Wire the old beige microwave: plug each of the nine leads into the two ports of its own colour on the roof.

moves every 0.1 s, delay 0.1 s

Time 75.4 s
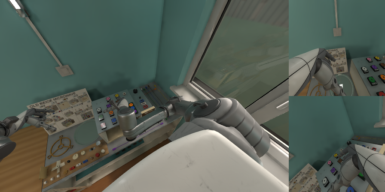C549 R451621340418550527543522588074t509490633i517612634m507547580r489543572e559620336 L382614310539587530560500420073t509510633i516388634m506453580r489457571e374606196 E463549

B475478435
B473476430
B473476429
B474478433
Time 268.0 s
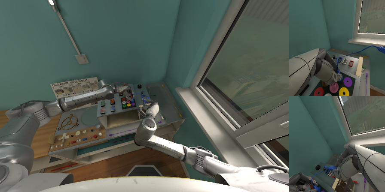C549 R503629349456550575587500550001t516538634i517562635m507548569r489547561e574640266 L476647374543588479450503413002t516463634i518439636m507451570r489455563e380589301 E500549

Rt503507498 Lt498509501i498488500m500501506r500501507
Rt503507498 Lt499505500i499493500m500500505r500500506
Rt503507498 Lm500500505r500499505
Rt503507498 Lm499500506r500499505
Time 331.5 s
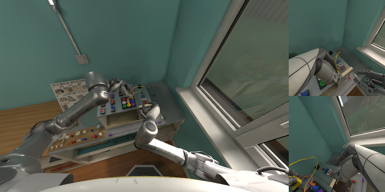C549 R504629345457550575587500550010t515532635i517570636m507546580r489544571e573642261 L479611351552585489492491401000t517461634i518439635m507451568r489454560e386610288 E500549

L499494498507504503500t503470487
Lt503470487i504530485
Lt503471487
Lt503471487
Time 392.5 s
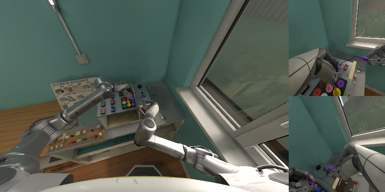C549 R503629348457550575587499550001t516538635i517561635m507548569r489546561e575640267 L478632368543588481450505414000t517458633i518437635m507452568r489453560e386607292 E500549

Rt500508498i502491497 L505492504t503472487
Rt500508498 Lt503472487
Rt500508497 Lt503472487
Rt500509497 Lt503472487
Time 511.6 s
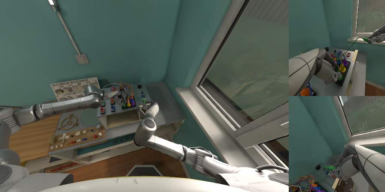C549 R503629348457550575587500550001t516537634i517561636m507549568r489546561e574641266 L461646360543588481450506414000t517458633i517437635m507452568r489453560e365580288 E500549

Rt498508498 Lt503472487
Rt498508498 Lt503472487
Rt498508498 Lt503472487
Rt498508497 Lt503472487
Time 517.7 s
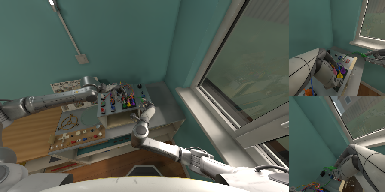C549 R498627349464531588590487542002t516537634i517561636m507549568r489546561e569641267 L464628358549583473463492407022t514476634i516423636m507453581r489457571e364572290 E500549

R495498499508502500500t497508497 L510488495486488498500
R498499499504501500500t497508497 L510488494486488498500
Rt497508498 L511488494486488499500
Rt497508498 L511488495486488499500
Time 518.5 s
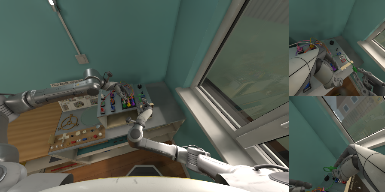C549 R495626349467523591591483538002t516537634i517561636m507549568r489546561e567640268 L473618354565566463496454411022t514476634i516423636m507453581r489457571e367569296 E500549

Rt497508497 L513497498486488499500
Rt497508497 L515504500486488498500
Rt497508498 L517510502487489498500
Rt497508498 L516511502489491499500
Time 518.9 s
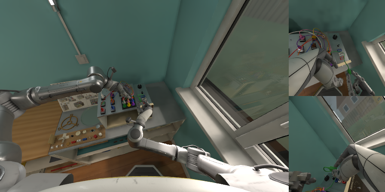C549 R495627349467523591591483538001t516537634i517561636m507549568r489546561e567641268 L478618354574556462509436423022t514476634i516423636m507453581r489457571e372572300 E500549

Rt497508498 L511509501493493500500
Rt497508498 L507505500496496500500
Rt497508498
R500499498t497508497
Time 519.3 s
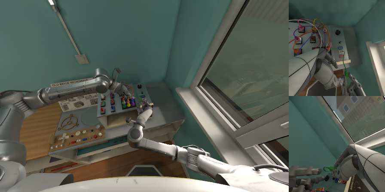C549 R495627349467523591591483538002t516537634i517561636m507549568r489546561e567640268 L482621355577551463515429431022t514476634i516423636m507453581r489457571e374575302 E500549

Rt497508497
Rt497508497
Rt497508498
Rt497508498 L503500498t501496500i500505500
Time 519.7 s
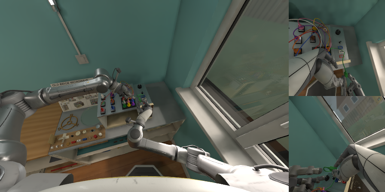C549 R495627349467523591591483538001t516537634i517561636m507549568r489546561e567641268 L482621355577552463515429431022t514476634i516423636m507453581r489457571e374575302 E500549

Rt497508498i501492497 L505501498500499499500t500496499i500505499m500500499
Rt497508498 L510502498t501486497i501514497m500500497r500500498
Rt497508498 L515504497501499499500t500498500i499501500m499500500r500500501
Rt497508498 L517505497t500495499i501505499m499500500r500500499
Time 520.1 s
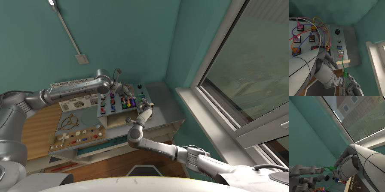C549 R495626349467523591591483538002t516537634i517561635m507549568r489546561e567641268 L485622355578551464515429431009t516468633i517432634m507453579r489457570e376577303 E500549

Rt497509497 L517505497501499499500t500487497i502513496m500500498r500499498
Rt497509497i501493498 L514503498t500503501i500497501m500500501r500500501
Rt497509497 L510502498r500500501
Rt497508497i502491497 Lt498510502i498489502m500500502
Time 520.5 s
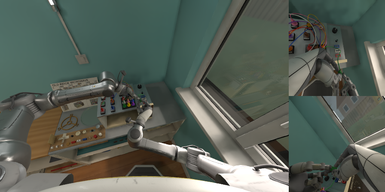C549 R495627349467523591591483538001t516538634i517561635m507549568r489546561e567641268 L491624354579550465514429431005t516465633i517434634m507453579r489456570e379580304 E500549

Rt497507498i502492498 L502500498t499504501i499496501
Rt497508498i501492497 Lt500501500
Rt497508498
Rt497508498 L502499499
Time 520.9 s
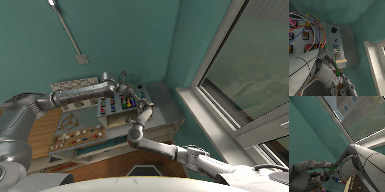C549 R495627349467523591591483538002t516537634i518561635m507549568r489546561e567641268 L492625354579550465514429431015t515471634i516427636m507453580r489456571e380581305 E500549

Rt497509497i501493498 Li500501499
Rt497509497 Lt500498500i500505499
Rt497509497 Lt501495500i501507499
Rt497508498 Li500505500
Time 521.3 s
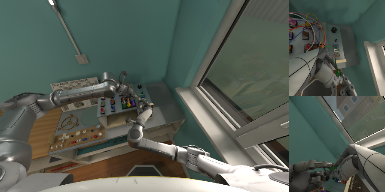C549 R495627349467523591591483538001t516538634i517561636m507549568r489546561e567641268 L492625354579550465514429431013t515470634i516430635m507453580r489456571e380581305 E500549

Rt497507498 Lt500496500i500504500
Rt497507498 Lt501496500i500504500
Rt497508497 Li501505500
Rt497508497 Lt501496500i501504500
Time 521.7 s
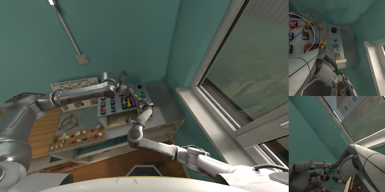C549 R495627349467523591591483538002t516537634i517561635m507549568r489546561e567641268 L492625354579550465514429431004t516465634i517436635m507453580r489456571e380581305 E500549

Rt497508497 Lt500496500i500503500
Rt497508498 Lt500495498i500505498
Rt497508498 Lt502484494i503517493m500500497r500500498
Rt497508498 Lt503473488i505527487r500500497
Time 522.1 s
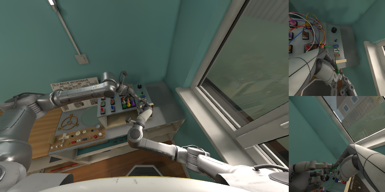C549 R495627349467523591591483538002t516537634i517561635m507549568r489546561e567641268 L492625354579550465514429431001t516463634i517438635m507453580r489456571e380581305 E500549

Rt497508498 Lt503471487i505528486m500500496r500500497
Rt497508498 Lt503471487m500500497r500500497
Rt497508497 Lt503472488m500500497r500500497
Rt497508497 Lt503472488i504528486m500500497r500500497
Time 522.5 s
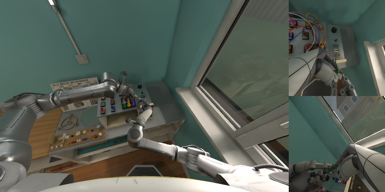C549 R495627349467523591591483538002t516537634i517561635m507549568r489546561e567641268 L492625354579550465514429431000t517461633i519439635m507453576r489456567e380581305 E500549

Rt497508497 Lt503472488m500500497r500500497
Rt497508498 Lt503472488m500500497r500499497
Rt497508498 Lt503472488m500500497r500499497
Rt497508498 Lt503472488m500500497
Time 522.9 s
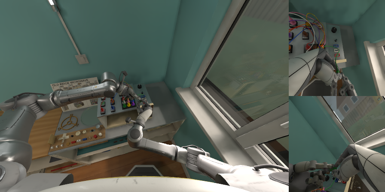C549 R495626349467523591591483538002t516537634i517561635m507549568r489546561e567641268 L492625354579550465514429431000t517461633i518440635m507452572r489456563e380581305 E500549

Rt497508498 Lt503472488m500500497r500499498
Rt497508497 Lt503472488m500499497
Rt498506498i501494498 Lt503472488r500499499
Rt499502499i500498499 Lt503472488r499499499
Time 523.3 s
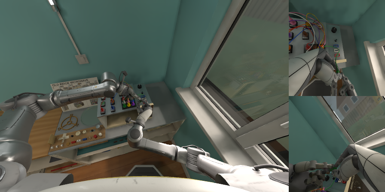C549 R495626349467523591591483538002t516537634i517561635m507549568r489546561e567641268 L492625354579550465514429431000t517461633i518440635m507452568r489454561e380581305 E500549

Rt500499500i500501500 Lt503472488
Lt503472488
Rt500499500i500501500 Lt503472488
Rt500499500i500501500 Lt503472488
Rt499497500i499503500 Lt503472488
Rt499495500i499507500m500499503r500499503 Lt504472488
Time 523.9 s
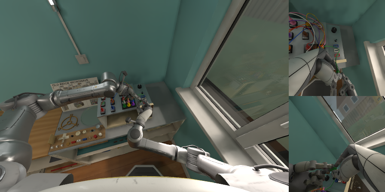C549 R495627349467523591591483538005t516535634i517563636m507549569r489546561e567641268 L492625354579550465514429431000t517461633i518440635m507451568r488454560e380581305 E500549

Rt499497500i499506500m500500504r500498506 Lt504472488
Rm500499508r500497507 Lt504472488
Rm500500505r500499506 Lt504472488
R502499498m499501504r500499504 Lt504472488
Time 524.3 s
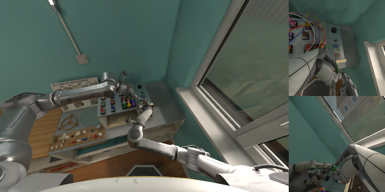C549 R495627349467523591591483538011t515531634i516570636m507548575r489544567e567641268 L492625354579550465514429431000t517461633i518440635m507451568r488454560e380581305 E500549

R502499497m499500502r500500503 Lt504472488
R504498493m500500502 L500499498t504472488
R505497489m500500502 L499498498501500500500t504472488
R507497487498499500500m500500502 L495497497504502502500t504472488
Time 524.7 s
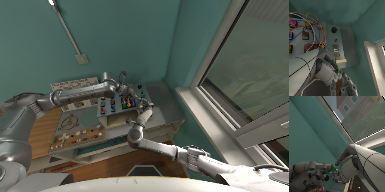C549 R496626347467523591591483538011t515531634i516570636m507548578r489544571e568641266 L491625354579550465514430431000t517461633i518440635m507451568r488454560e379581304 E500549

R510497489494498501500 L490495495507504503500t504472488
R512500494489497501500 L487493495511506504500t504472488
R513502499486496501500m500499501e510500498 L488491494514507505500t504472488
R513503502485495501500 L490489495515508506500t504472488
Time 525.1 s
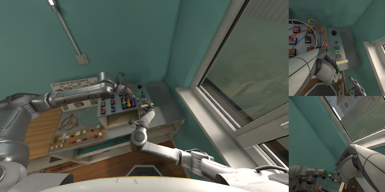C549 R500626344463533587590488543011t515531634i516570636m507548579r489544571e572642263 L487623353574558467513440421000t517461633i518440635m507451568r488454560e375578301 E500549

R513503503485495501500 L494488497515508506500t504472488
R510502502488496501500 L496487498515508506500t504472488
R507501501492498500500 L496487497515509506500t504472488
R504500500496499500500 L496488496515509506500t503471488i505529486
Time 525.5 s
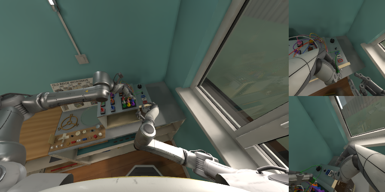C549 R504628345457548576587499550011t515531634i516570636m507547580r489544571e574641262 L483618352565571473507460409000t517461633i518440635m507451568r488454560e372575300 E500549

L495488496515508505500t503471488
L496488496515508505500t503471488
L496488496515508506500t503470487e494493496
L496489496515508506500t503470487
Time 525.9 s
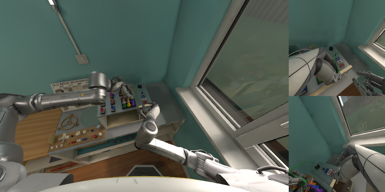C549 R504629345456550575586500550011t515531634i516570636m507547580r489544571e575641263 L480614351556581483498481402000t517461634i517440635m507451568r488454560e370573297 E500549

L497489497514508505500t503470487
L498492497510506503500t503470487
L499495498506504502500t503471487
L500497498503502501500t503471487
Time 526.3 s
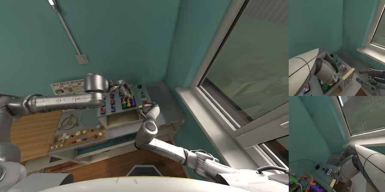C549 R504629345457550575586500550011t515531634i516570636m507547580r489544571e575641263 L478611351549587493488498401000t517461634i517439635m507451568r488454560e368572295 E500549

Lt503471487
Lt503471488
Lt503471488
Lt503471488
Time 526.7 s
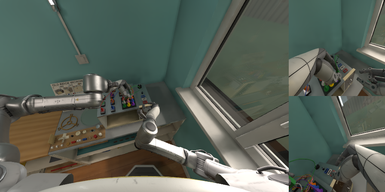C549 R504629345457550575586500550011t515531634i516570636m507547580r489544571e575641262 L478610351548587494487500401000t517461634i517439635m507451568r488454560e367572295 E500549

Lt503471488
Lt503472488
R502500499 Lt503472488i505528487
Lt503473488i505527487
Lt503473489
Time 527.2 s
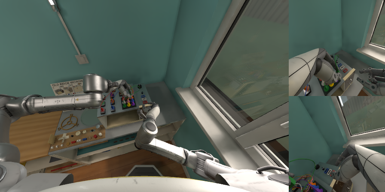C549 R504629345457550575586500550011t515531634i516570636m507547580r489544571e575641262 L478610351548587494487500401000t517461634i518439636m507451568r488454560e367572295 E500549

Lt503474490i504526488
Lt503475490i504525488
L498500500t503476491i504524489
L493502502500499500500t503477491i504524490
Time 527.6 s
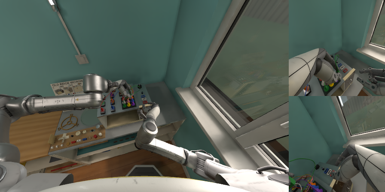C549 R504629345457550575586500550011t515531634i516570636m507547580r489544571e575641262 L477610351548587494487500401000t517461634i517439635m507451568r488454560e367572295 E500549

L484504504t502477491i504523490
L474507507501498500500t502477491
L467509511t502478492i504522491
L463511512501498500500t502479493
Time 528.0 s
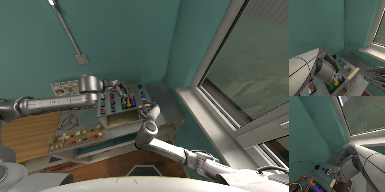C549 R504629345457550575586500550011t515531634i516570636m507547580r489544571e575641262 L467614355549587495490500401000t517461634i519439636m507451568r488454560e362569288 E500549

L463511512501497500500t502479493i502521491e486487481
L463511512t502479493e487486482
L463511513500498500500t502481493i504519492
L463511513500497500500t502483495i503517494
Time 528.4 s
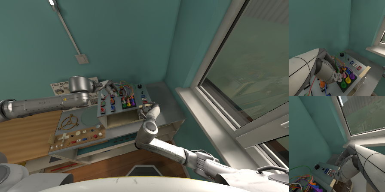C549 R505629345457550575586500550011t515531634i516570636m507547580r489544571e575641262 L451619361549587497493501400000t516462635i518439636m507451568r488454560e356564280 E500549

L463511512501497500500t502485495i502515494
L462511512501498500500t501486496i500515495
L462511512501498500500t501487496i501513495
L463510512501497500500t501488496i502512496
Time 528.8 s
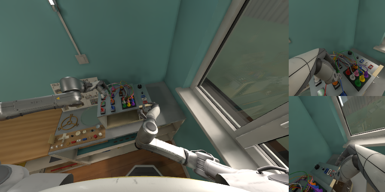C549 R505629345457550575586500550011t515531634i516570636m507547580r489544571e575641262 L432624367550587500496502400001t516462635i517439636m507451568r488454560e353560274 E500549

L464510512t501490497i502510497
L466510511500498501500t501492498i501508498m500500501r501500501
L471508510501498501500t501492498m500500502r501500502
L480505507501498500500t501493498m500501503r500501502
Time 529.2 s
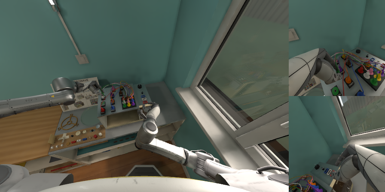C549 R505629345457550575586500550011t515531634i516570636m507547580r489544571e575641262 L420628372549587502499502400001t516463635i517439636m507452568r489454561e352557272 E500549

L489502503t501493498i501507498m500501503r500501503
Lt501494498i501506498m500501504r500501503
Lt501494499m500500504r500501503
Lt501495499i501505499m500500504r500501503
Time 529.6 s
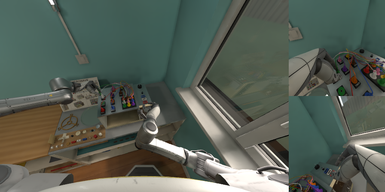C549 R505629345457550575586500550011t515531634i516570636m507547580r489544571e575641262 L417629373550587502500503400001t516463635i517439636m507453573r489455565e352557272 E500549

Lt501494499r500501503
R501499499 L501501497t501487496i502513496
L501504494t503476491i504523490m500500499r500500499
L502510490t504466485i506533483m500500497r500499497
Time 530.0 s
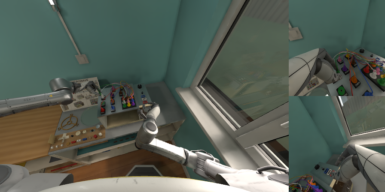C549 R505629345457550575586500550011t515531634i516570636m507547580r489544571e575641262 L416630372550587502500503400000t516462635i517440636m507453575r489456567e352557272 E500549

L502516486t504466485
L501522487t504466485i506533483m500500497r500499497
L501525491t504466485m500500497r500499497
L501523495t504466485m500500497
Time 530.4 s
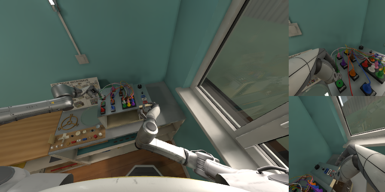C549 R505629345457550575586500550011t515531634i516570636m507547580r489544571e575641263 L416639368549587502500503400000t516462635i518440636m507452571r489455563e352564269 E500549

L502519497t504466485m500500497r500499498
L502514498t504466485m500499498r500499498
L502510498t504466485m500499498
L501507498t504466485
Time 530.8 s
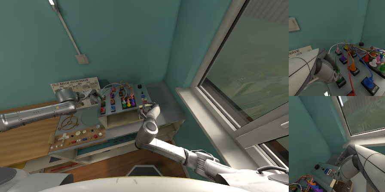C549 R505629345457550575586500550011t515531634i516570636m507547580r489544571e575641262 L417646367550587502500503400000t517462635i518440636m507452568r489453560e353570268 E500549

L500506498t504467485
Lt504467485
Lt504467485
L500504499t504467485
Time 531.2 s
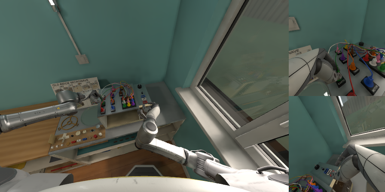C549 R504629345457550575586500550011t515531634i516570636m507547580r489544571e575641263 L417646368550587503500503400000t517461635i518440636m507451568r489453560e353571269 E500549

Lt504467485
Lt504467485
Lt504467485
L499504499t504467485
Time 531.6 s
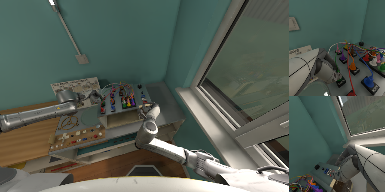C549 R504629345457550575586500550011t515531634i516570636m507547580r489544571e575641263 L416646368550587503500503400000t517461635i518440636m507451568r489453560e353570269 E500549

Lt504467485
L498503498t504467485
Lt504467485
L500504498t504467485
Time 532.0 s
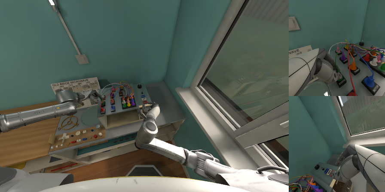C549 R504629345457550575586500550011t515531634i516570636m507547580r489544571e575641263 L416646368550587503500503400000t517461635i518440636m507451568r489453560e353570269 E500549

L501504498t504467485
L502504498t504467485
Lt504467485
Lt504467485
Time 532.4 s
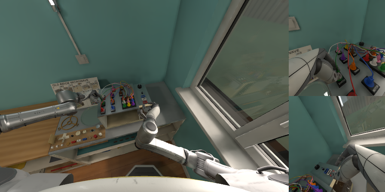C549 R504629345457550575586500550011t515531634i516570636m507547580r489544571e575641263 L416646368550587503500503400000t517461635i518440636m507451568r489453560e353570269 E500549

Lt504467485
Lt504467485
Lt504467485
Lt503470487i505529485m500500501r500500501
Lt501485494i502514493m500500502r500502505
Lt499503499i499495499m500501507r500500507
Lt498510500i498489500m500501510r500502509
Lt498511500i498488499m500501509r500502507
